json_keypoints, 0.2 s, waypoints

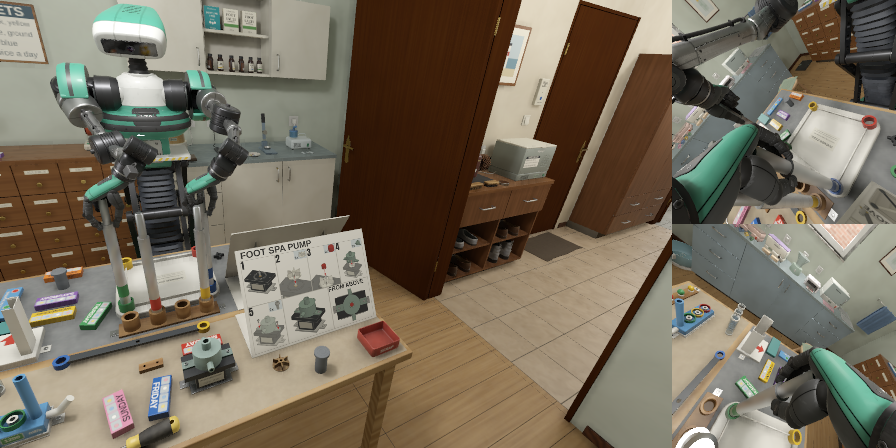R 570 -142 317, 0 -1 -100, -9 -100 1, 20, tips 15 29 124, 24 64 125, 6 64 125, -11 43 56, -22 42 51. L 569 101 318, 0 0 -100, 43 90 0, 20, tips 16 -28 124, 24 -64 126, 6 -63 125, -10 -43 56, -22 -42 51. Base. Camera 1572 -29 772, -77 46 -44, 48 87 8
{"right": {"points": [569.0, -141.1, 436.9, 571.3, -122.4, 316.8, 567.8, -162.0, 317.1], "thumb": [15.3, 28.9, 124.3], "index": [23.9, 63.7, 125.0], "middle": [6.2, 63.7, 125.5], "ring": [-10.5, 43.2, 55.7], "little": [-22.1, 41.9, 51.1]}, "left": {"points": [568.5, 101.9, 438.5, 577.4, 119.5, 318.4, 560.1, 83.1, 318.6], "thumb": [15.6, -28.4, 124.3], "index": [24.2, -63.9, 125.6], "middle": [6.4, -63.4, 125.1], "ring": [-10.1, -43.2, 55.7], "little": [-22.0, -41.5, 51.0]}, "base": [0.0, 0.0, 0.000]}

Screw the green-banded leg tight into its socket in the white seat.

{"right": {"points": [568.0, -140.5, 439.0, 569.6, -129.2, 318.9, 567.4, -154.2, 319.1], "thumb": [17.1, 51.7, 116.5], "index": [22.0, 53.5, 121.9], "middle": [5.7, 51.6, 120.4], "ring": [-10.8, 43.6, 55.5], "little": [-21.7, 41.9, 51.1]}, "left": {"points": [568.4, 102.3, 438.1, 574.0, 113.1, 318.1, 563.3, 90.5, 318.2], "thumb": [16.4, -43.6, 120.2], "index": [22.9, -55.0, 123.4], "middle": [6.2, -55.4, 122.1], "ring": [-10.3, -43.5, 55.5], "little": [-21.4, -41.1, 51.4]}, "base": [0.1, -0.2, 0.000]}
